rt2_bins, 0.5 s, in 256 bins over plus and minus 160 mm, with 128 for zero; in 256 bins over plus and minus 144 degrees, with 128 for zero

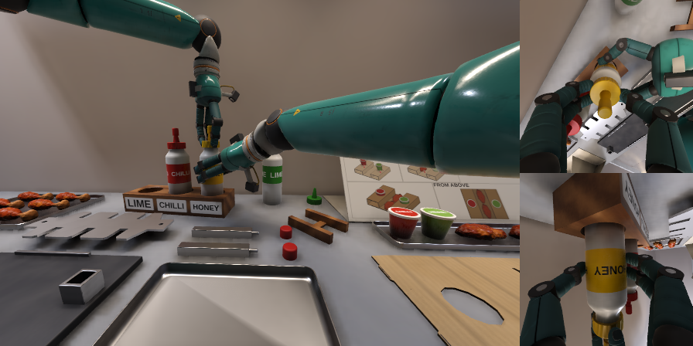R 460 415 103, 1 90 -44, -100 2 1, 50, tips 0 -35 145, 12 33 146, -12 32 146. L 462 421 185, 0 0 -100, -33 -94 0, 34, tips 0 26 145, 12 -26 146, -12 -25 146. Base. Head 37 11. Camera 179 56 189, 79 59 -19, 60 -80 0

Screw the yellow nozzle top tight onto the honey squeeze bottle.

0 128 128 128 128 128 128 183 128 128 128 128 128 128 128 128 128 128 131 127 128 128 75 216 128 128 128 128 128 128 128 128 128 128 128 128 128 128
